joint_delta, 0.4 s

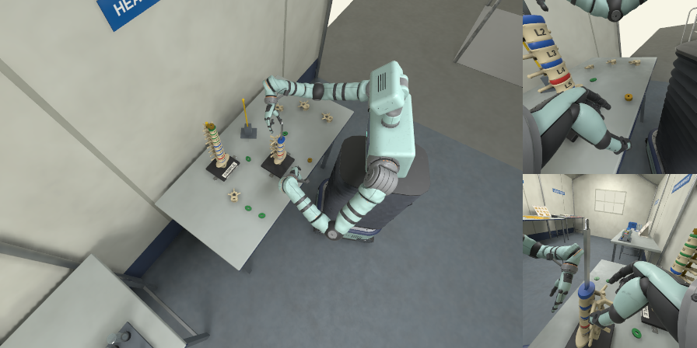R joints 72 27 -18 72 129 -110 32, 550 -25 989, -51 36 -78, 49 87 8, 41, tips 12 3 104, 12 75 105, 6 37 62. L joints 31 39 -20 108 119 -100 19, 387 117 794, -52 -25 -82, -42 91 -1, 41, tips 13 -3 104, 13 -76 106, 5 -36 62. Torso joints 179. Base. Camera 426 785 2056, 12 -45 -89, -98 -19 -4

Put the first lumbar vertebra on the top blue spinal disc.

R349611595651480513465500t500500500i500500500m500501499 L501501500500500500501499t501499500i500500500m500500500 B500500500
